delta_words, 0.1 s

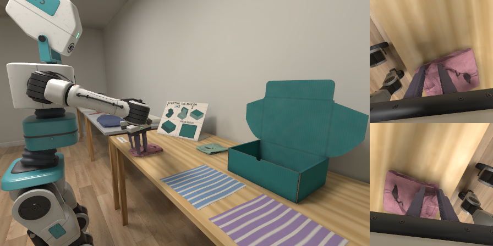R -248 373 1033, 3 99 14, -70 12 -71, 34. L -309 373 1131, 14 99 -3, 92 -12 37, 34. Base. Camera 405, 0 20 98, 100 0 0

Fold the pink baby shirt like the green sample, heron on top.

R right 1 down 4 tipaway 0 L down 4 B500500500
